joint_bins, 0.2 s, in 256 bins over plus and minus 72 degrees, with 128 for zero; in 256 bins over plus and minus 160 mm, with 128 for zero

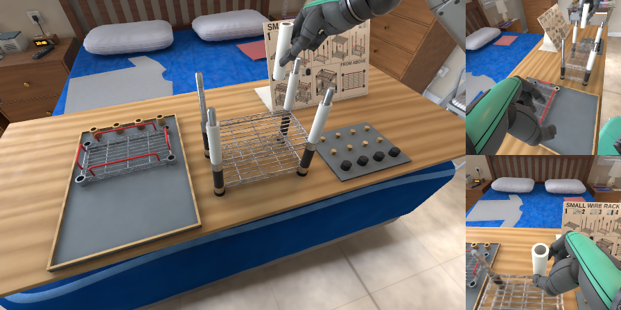R joints 79 34 -47 92 68 -73 52, 605 -48 493, -5 55 -83, 100 9 1, 10, tips 15 28 124, 15 63 126, 6 44 65, -10 42 58, -22 41 52. L joints 14 69 35 94 108 -104 -5, 383 434 499, -20 -43 -88, -91 42 0, 27, tips 15 -17 124, 15 -76 125, 7 -44 74, -10 -40 66, -21 -40 59. Torso joints 231. Base. Head 6 39. Camera 145 9 682, 68 8 -73, 10 -100 -1

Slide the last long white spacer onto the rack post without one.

134 117 124 124 123 126 136 0 128 128 128 128 128 128 128 128 128 128 128 128 128 128 128 128 128 128 128 128 128 128 73 128 128 128 128 128 128 128 128 128 128 128 128 128 128 128 128 128 128 128 128 128
